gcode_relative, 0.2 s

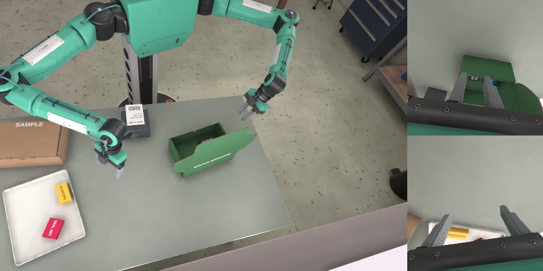R 539 -449 112, 9 -24 -97, 93 37 -1, 89. L 599 159 153, -5 -46 -88, 99 -12 1, 30. Base. Camera 976 -491 1058, -35 40 -85, 54 82 17

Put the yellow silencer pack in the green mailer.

T1 G91 G1 X-5.9 Y-45.6 Z-7.1 A-0.3 B0.1 C-5.9 S88.8
T2 G91 G1 X0.0 Y-0.3 Z0.0
